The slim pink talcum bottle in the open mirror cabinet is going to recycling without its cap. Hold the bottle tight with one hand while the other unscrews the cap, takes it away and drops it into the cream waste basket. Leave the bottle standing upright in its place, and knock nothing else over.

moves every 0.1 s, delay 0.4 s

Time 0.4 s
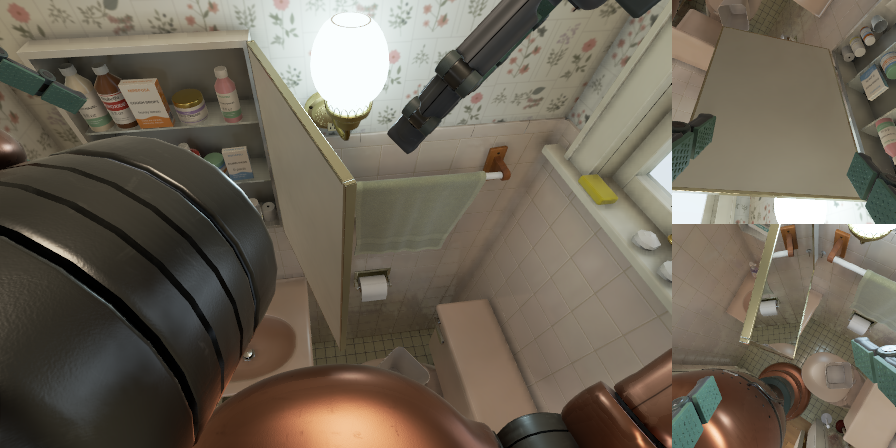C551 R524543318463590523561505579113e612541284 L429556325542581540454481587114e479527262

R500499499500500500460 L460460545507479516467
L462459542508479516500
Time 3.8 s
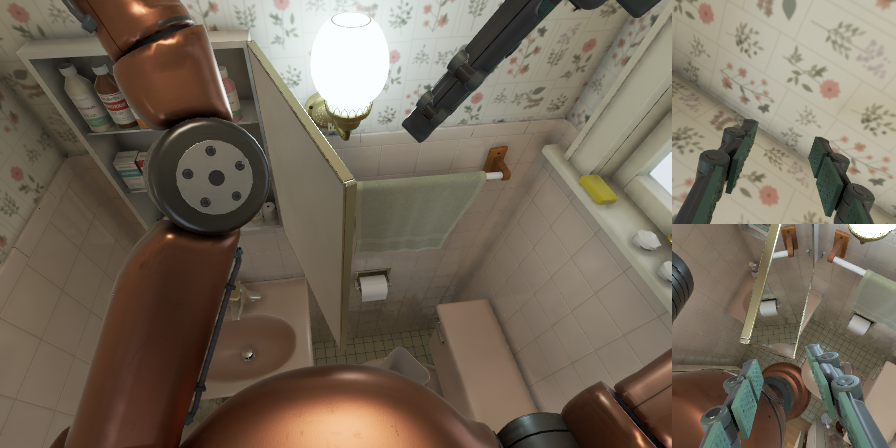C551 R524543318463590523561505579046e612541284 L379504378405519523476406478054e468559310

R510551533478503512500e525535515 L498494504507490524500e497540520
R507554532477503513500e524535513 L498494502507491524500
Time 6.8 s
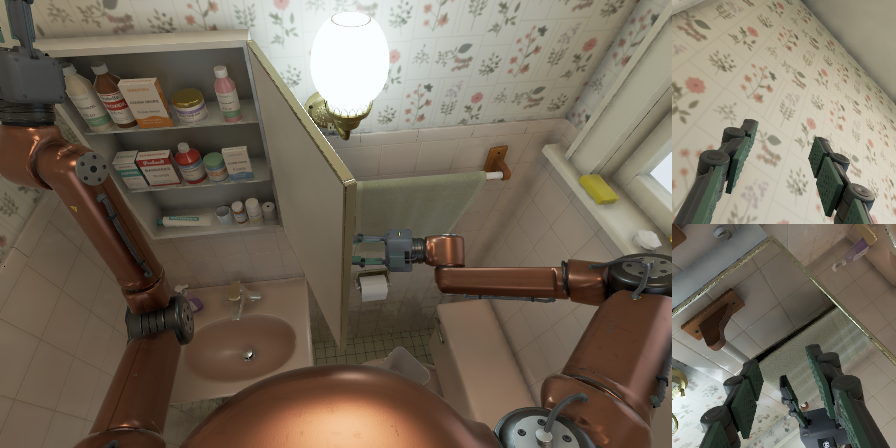C551 R503684370403519517510590457046e630630312 L396529379509418557593487466054e410665313

R508555496481515489500 L527546509475501511500
R510553493481514488500 L527547510475500510500e481500489
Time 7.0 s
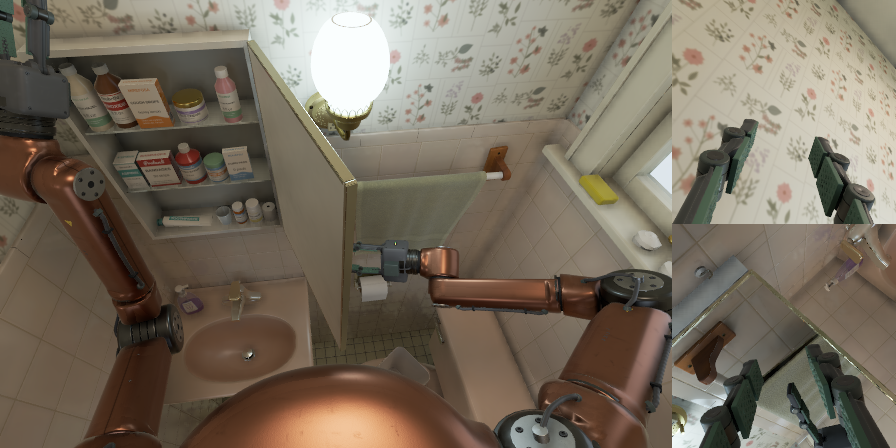C551 R502694371406525525508585448046e631639309 L401535380516427566594489466054e405667310

R512550490480513488500 L527548510475499509500e485497493
R514547488480511487500 L528548511474499509500e488495497
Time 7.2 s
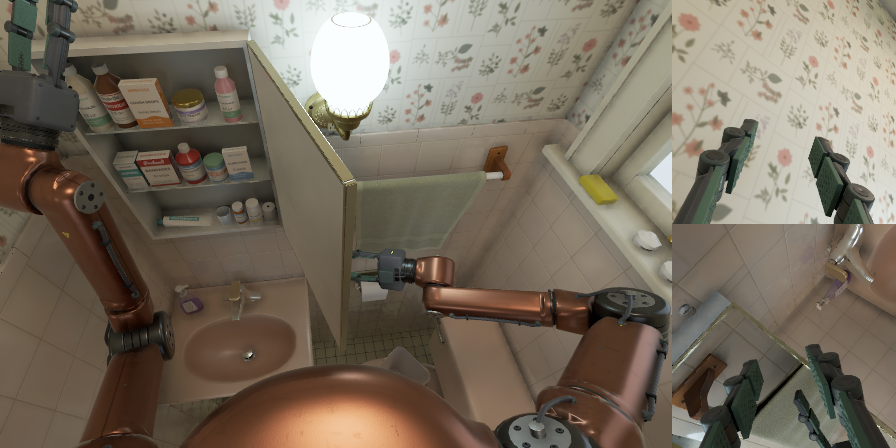C551 R503703371410532530508579439046e630648304 L405542382520437575594491467054e402669307

R515543485480510486500 L530549512474498509500
R516539482480508486500 L531549512474497508500
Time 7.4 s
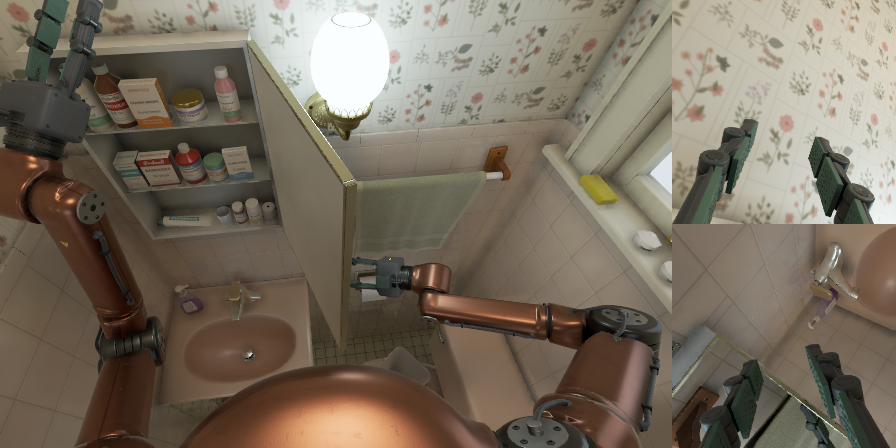C551 R504711371415540532507571430046e630656300 L409549383524449582594492468054e398669305

R517534479479507485500 L533550512474495508500
R520529477479506485500 L535549512475493507500
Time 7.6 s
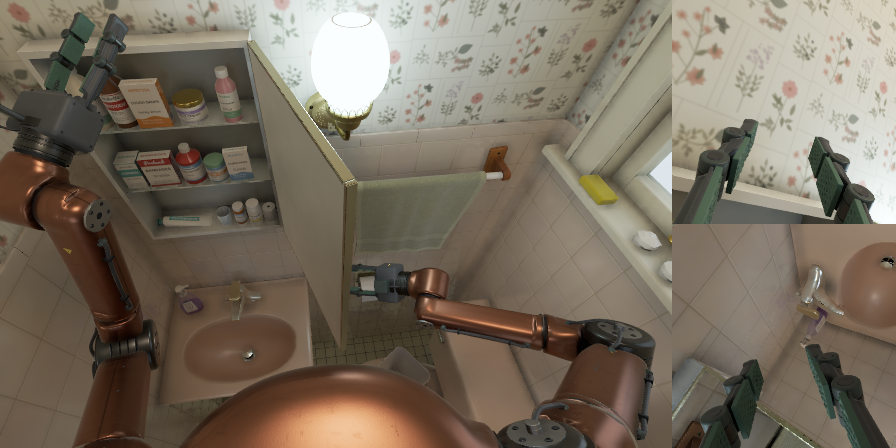C551 R506719369419549533507563423046e629661297 L413557385525461589595492470054e397669304

R523522476479505484500 L539549513476492508500
R525517475479504484500 L542547514477490508500
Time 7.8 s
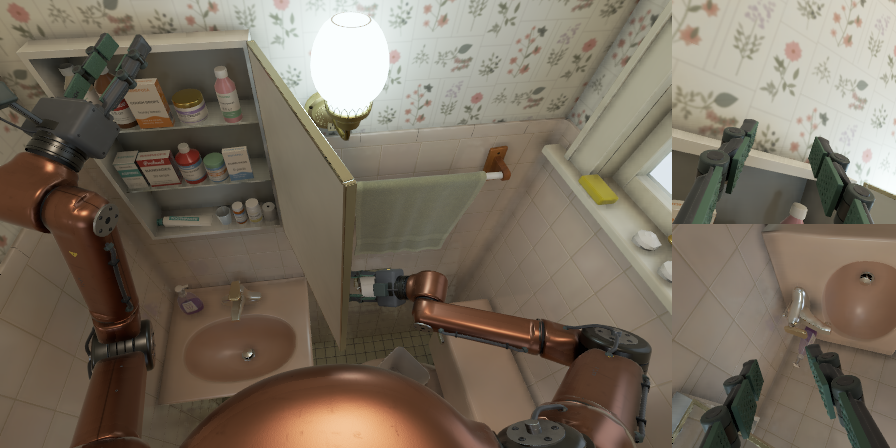C551 R509726366425559531507554416046e628662296 L418565387525475593596493472054e395667304

R527510473479503483500 L543542513480490508500
R529505473479502483500 L539535512484490508500
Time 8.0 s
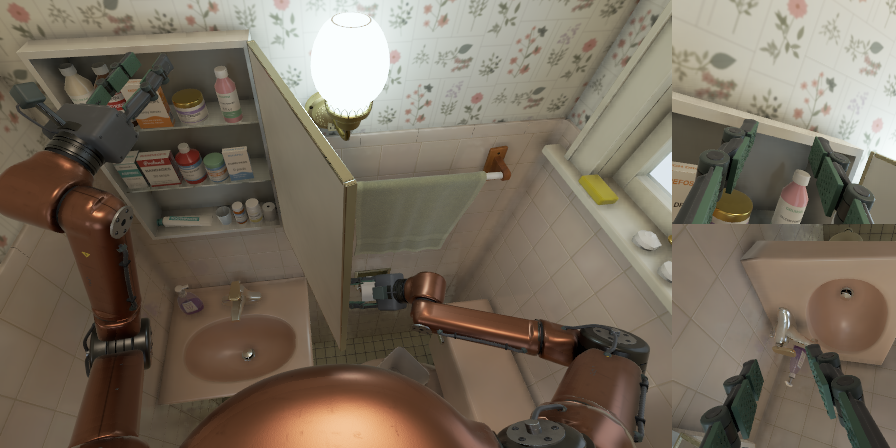C551 R511731363431567526508543410046e628661297 L424572389523489597597493476054e396666306

R531497473480501483500 L528523508490493506500
R530493474482501484500
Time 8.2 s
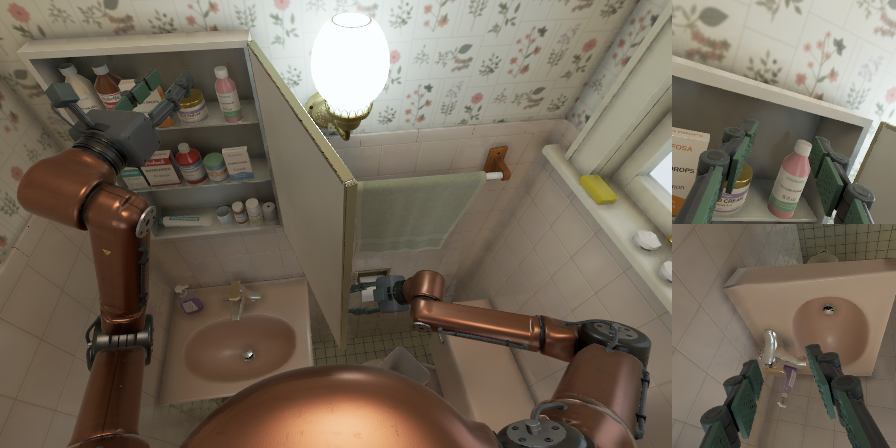C551 R515734359437575520509532406046e629658300 L430580391519502598598495482054e397663308

R523492481487500488500 L506505501
hold
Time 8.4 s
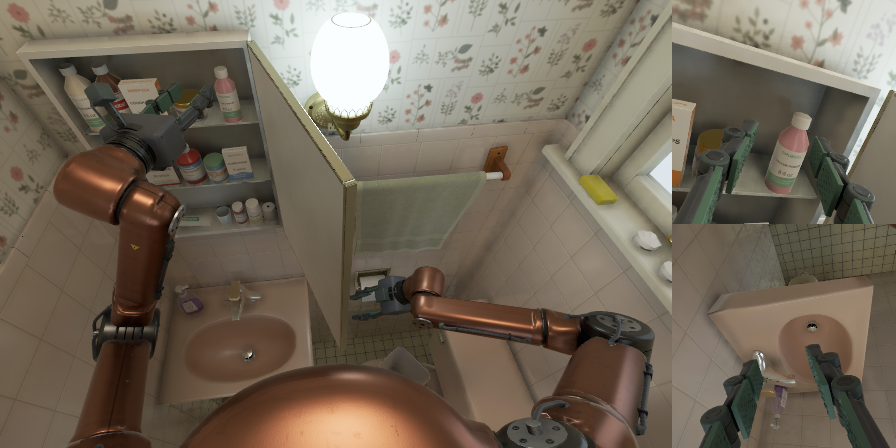C551 R519735355445582512509521403046e629654302 L436586393513512598599497488054e400661311

L500500499
hold
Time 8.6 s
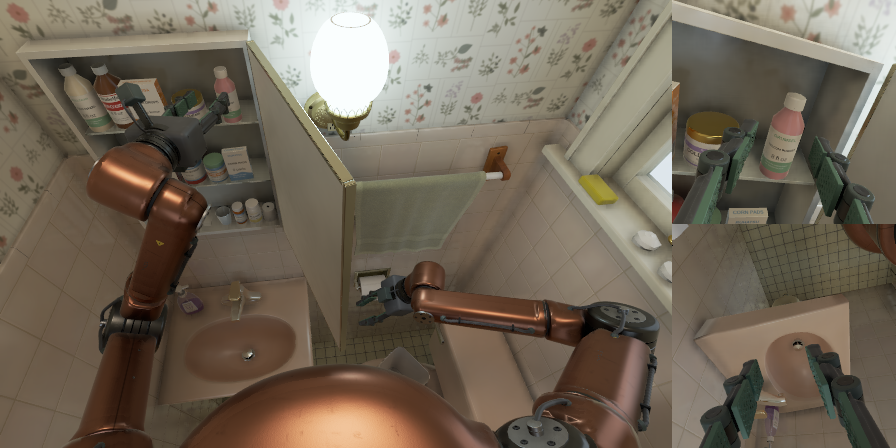C551 R524735351452588504510510401046e629650304 L440589394509516598600500491054e402659313

hold
R500499500
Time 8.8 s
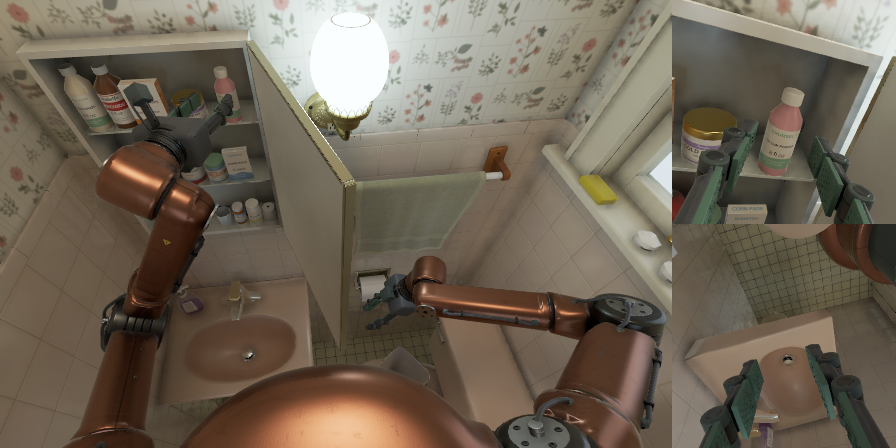C551 R527733349457590499510504401046e630647306 L440589394509517598600500491054e403659313

hold
hold
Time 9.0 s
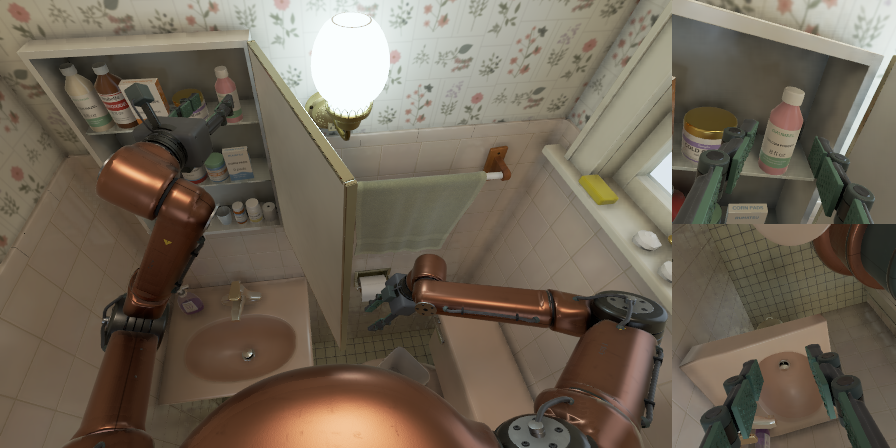C551 R528733348457590498511503401046e630646306 L440589394509517598600500491054e403659313

R499499500
hold
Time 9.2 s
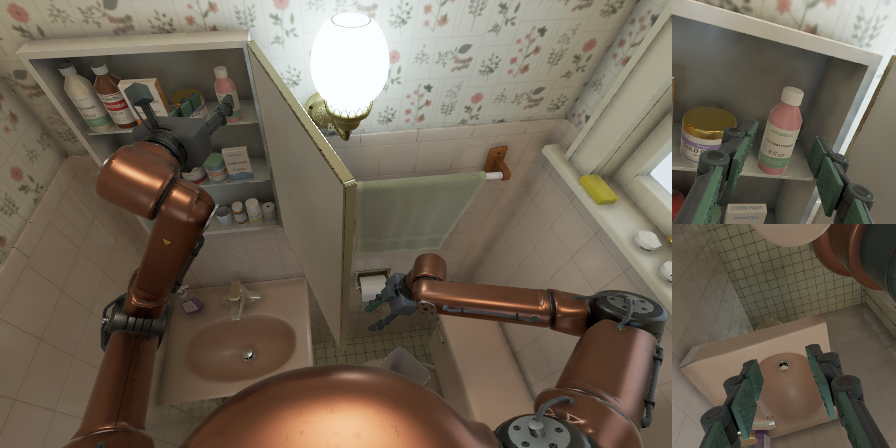C551 R528733348457590498511503401046e629646306 L440589394509517598600500491054e402659313

hold
L502503515499499500500
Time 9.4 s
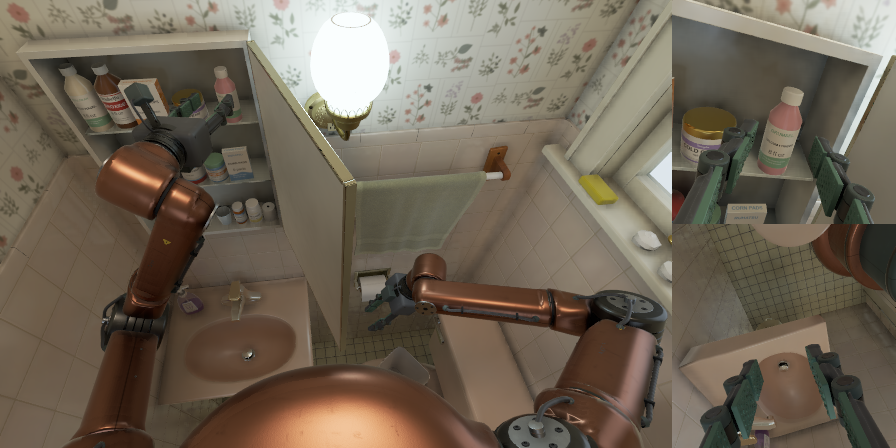C551 R528733348457590498511503401046e630646306 L440589394509517598600500491054e403659313

L504507530499498500500
L505509544
L505510549
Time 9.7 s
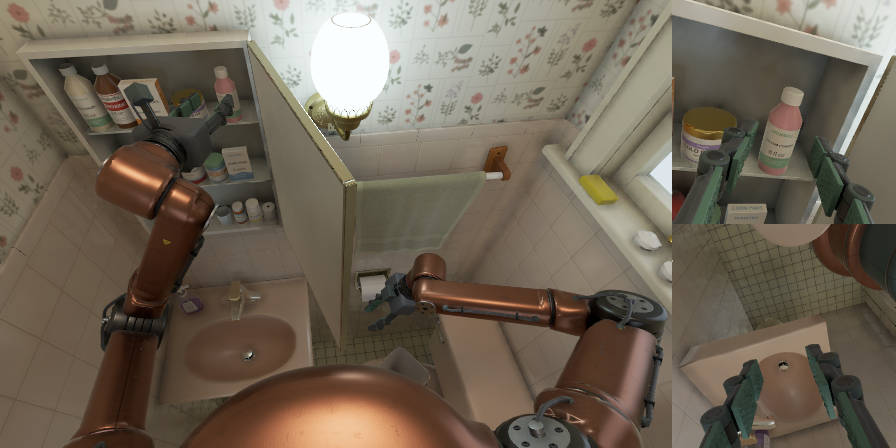C551 R527733348457590498511503401046e629646306 L440589394509517598600500491054e402659313

L504508544
L502506534
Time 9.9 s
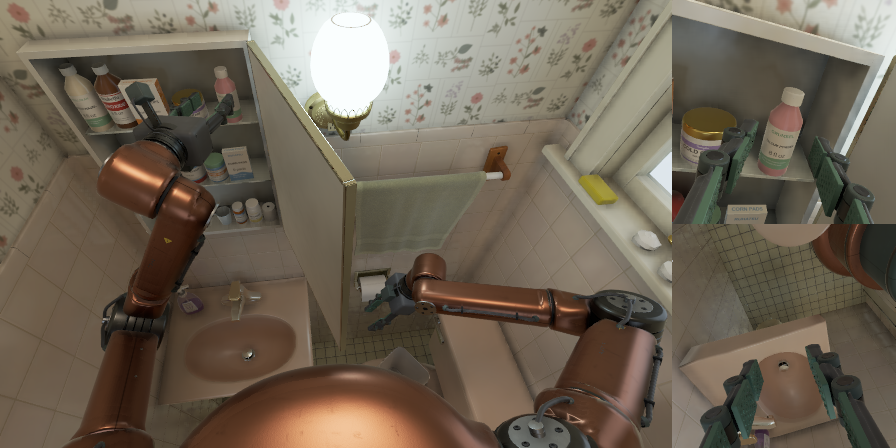C551 R527733348457590498511503401046e630646307 L441590397508517598600500492054e403659314

L501503520
L501502510
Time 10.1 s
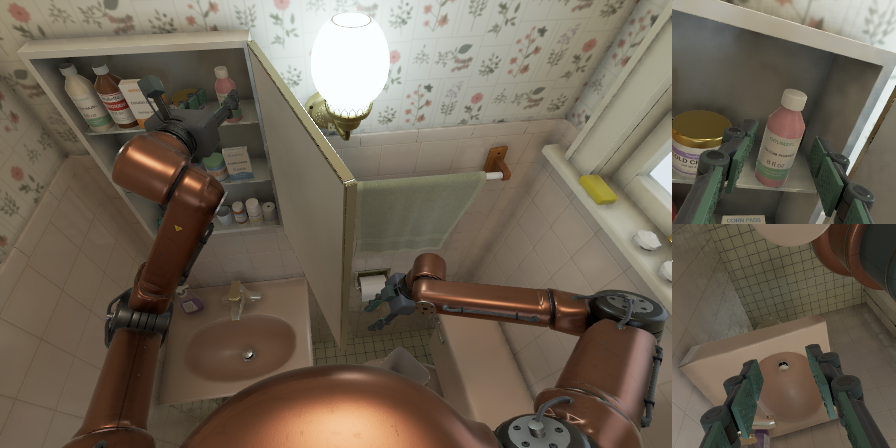C551 R527733348457590498511503401046e629646306 L442592405507518598600500493054e405658315

hold
L500500501500500500460
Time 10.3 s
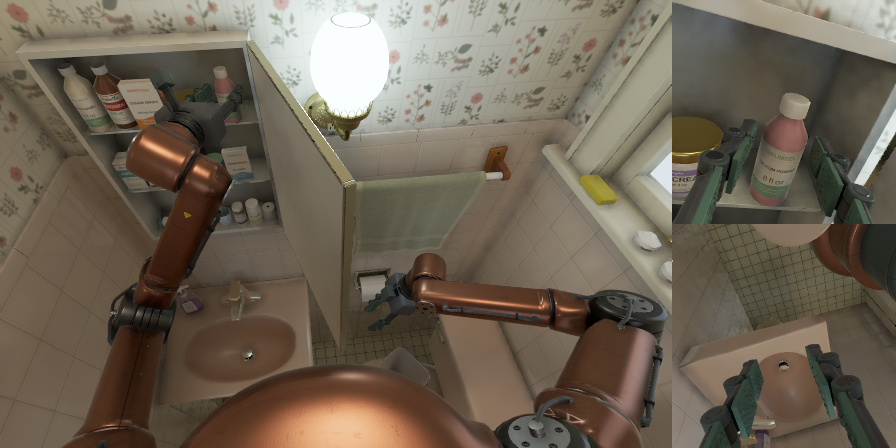C551 R527733348457590498511503401046e629646306 L442593411507518598600500493054e406658316

L500500500500500500460
L499500500500500500460
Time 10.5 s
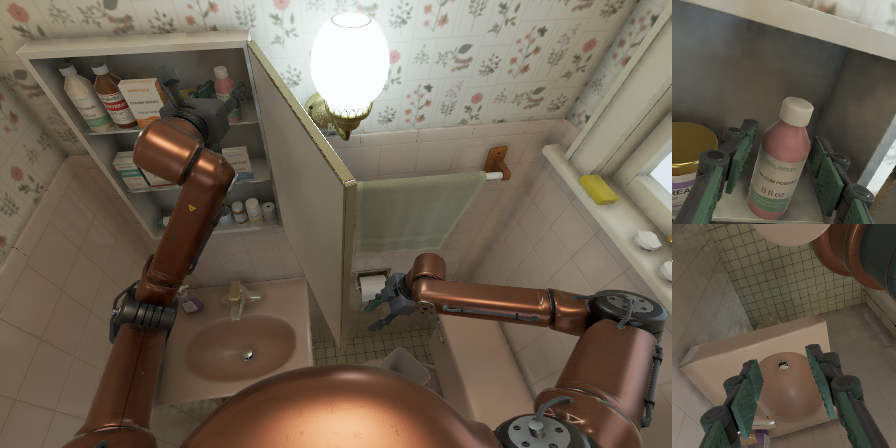C551 R527733348457590498511503401046e630646306 L442593414507518598600500493054e407657316

L500500499500500500460
L500500499500500500460
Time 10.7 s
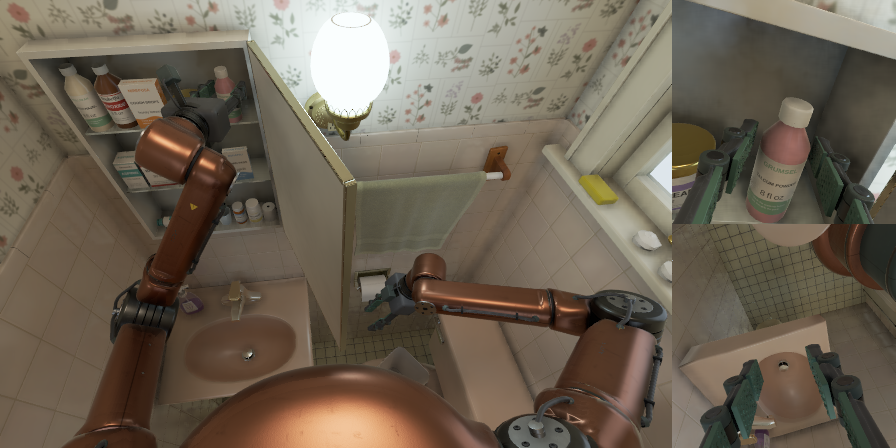C551 R527733348457590498511503401046e629646306 L442593414507518598600500493054e407658316

hold
hold
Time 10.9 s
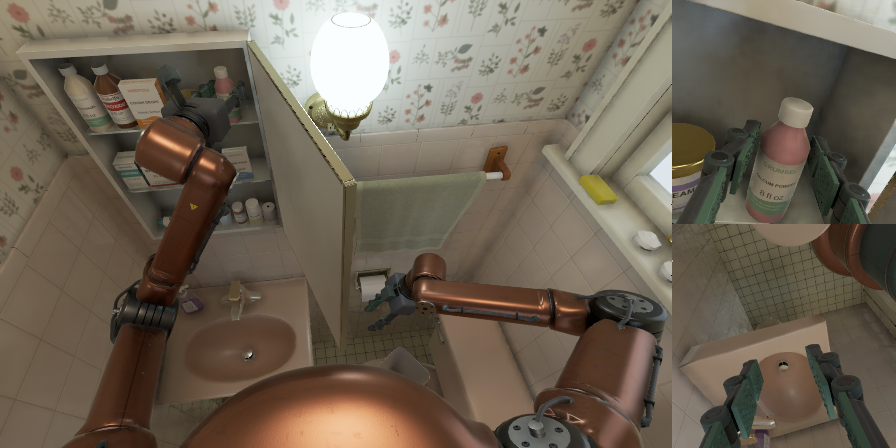C551 R527733348457590498511503401046e629646306 L442593414507518598600500493041e407657316

L500497500
L500495500
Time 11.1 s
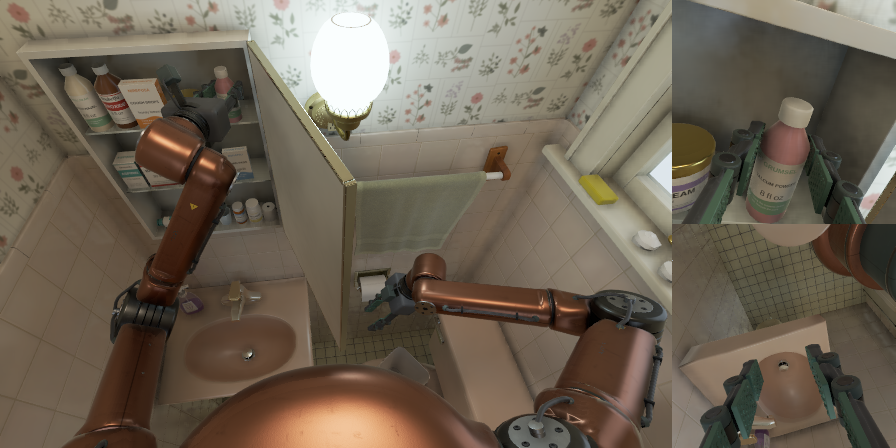C551 R527733348457590498511503401046e629646306 L442593414507518598600500493040e407658316

L500491500
L500489499
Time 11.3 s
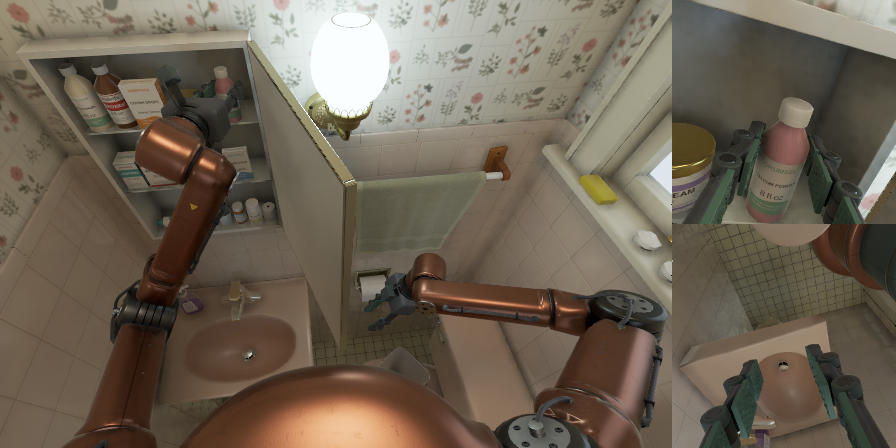C551 R527733348457590498511503401046e629646306 L442593414507518598600500493040e407658316

hold
L500494498
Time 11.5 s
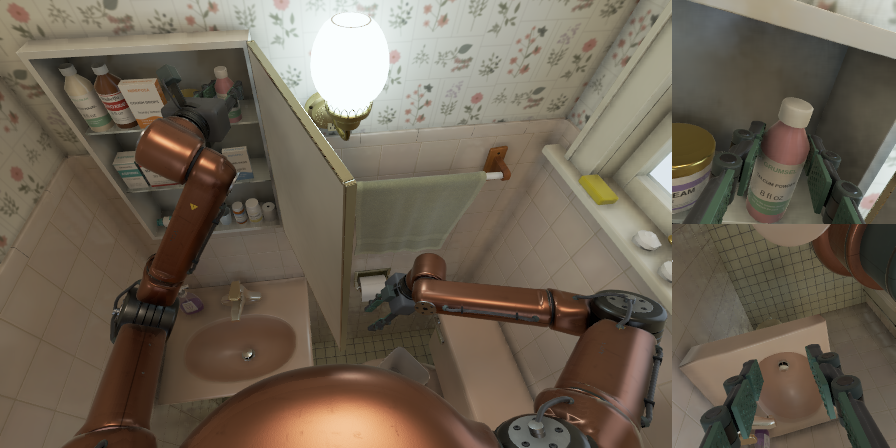C551 R527733348457590498511503401046e630646306 L442593414507518598600500493040e407657316

hold
hold
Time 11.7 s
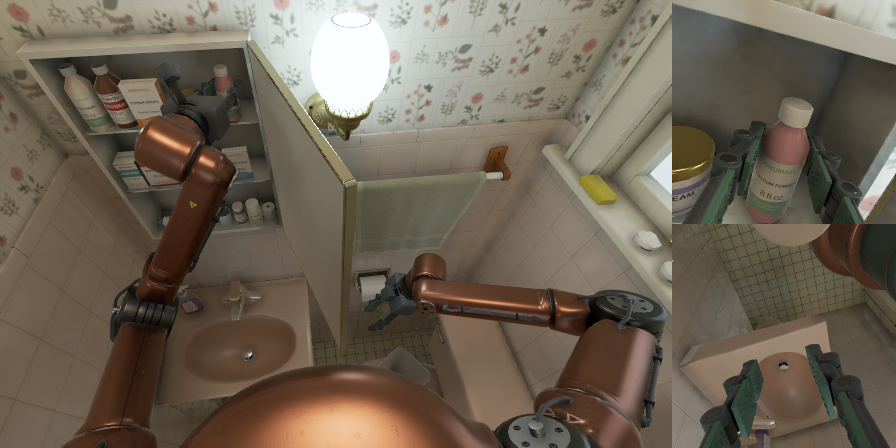C551 R527733348457590498511503401046e630646306 L442592414507518598600500493040e407656317

hold
L499498487
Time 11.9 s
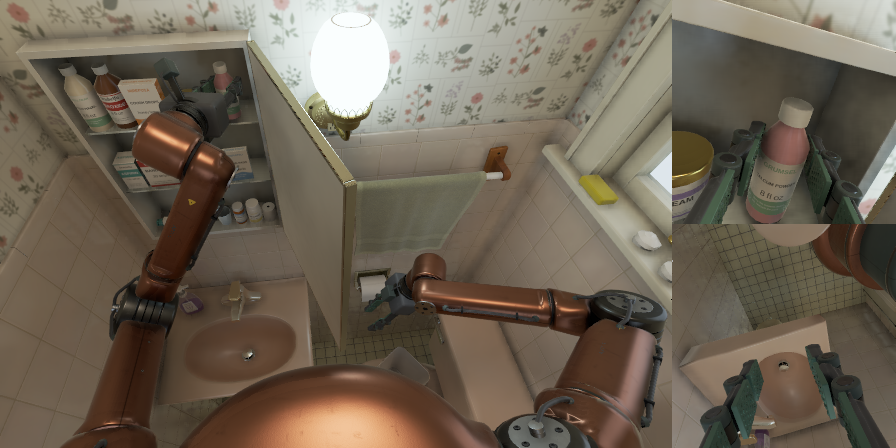C551 R527733348457590498511503401046e629646306 L443591414507518598600500493040e407655317

L498498474
L497499457
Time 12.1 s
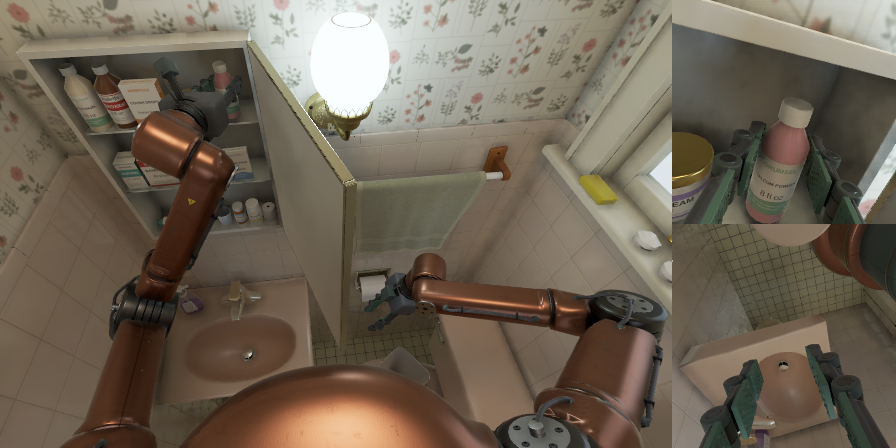C551 R527733348457590498511503401046e630646306 L442590414507518598600500493039e407655317

L496502445
L497515443499499501500
L498533447497497503500
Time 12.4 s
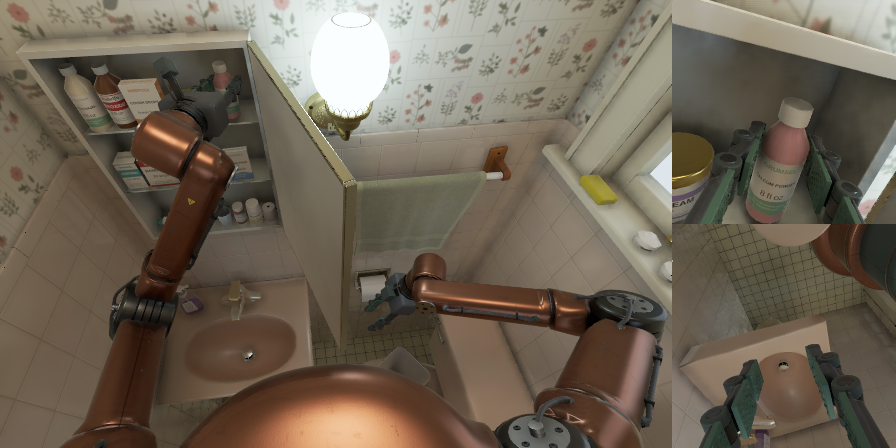C551 R527733348457590498511503401046e629646306 L442590412507518598600500493039e407656317

L500551457495496505500
L502564467494495506500
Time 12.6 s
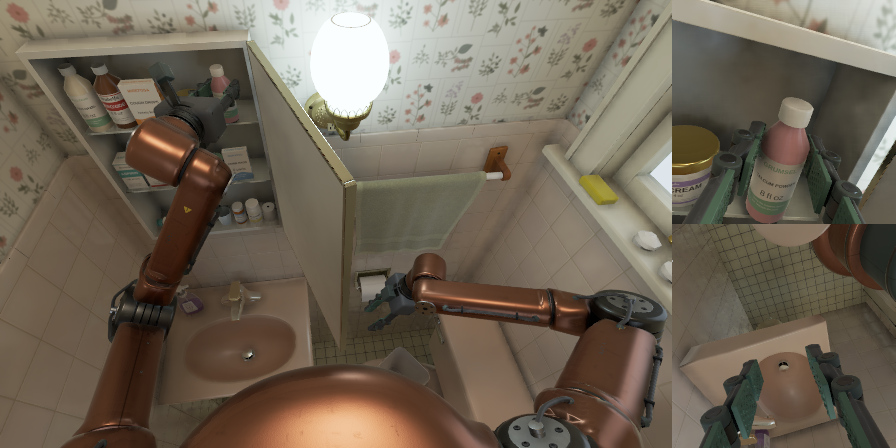C551 R527733348457590498511503401046e629646306 L442590406507518598600500493039e405658315

L503571475494495507500
L504575480493494507500
